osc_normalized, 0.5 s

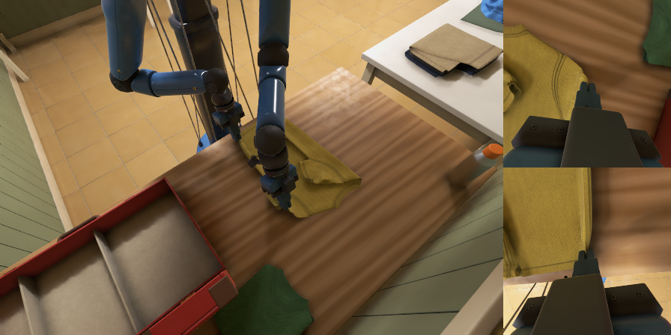R 254 -131 833, 29 0 -96, 0 -100 0, 3. L 573 -196 870, 41 -8 -91, 0 -100 9, 2. Base. Camera 755 -438 1574, -42 30 -86, 65 76 -5

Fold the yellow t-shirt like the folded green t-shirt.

[-0.001, 0.100, 0.074, -0.070, 0.029, -0.001, 0.99, 0.001, 0.273, 0.218, -0.127, -0.003, 0.002, 0.99, 0.000, 0.000, 0.000]
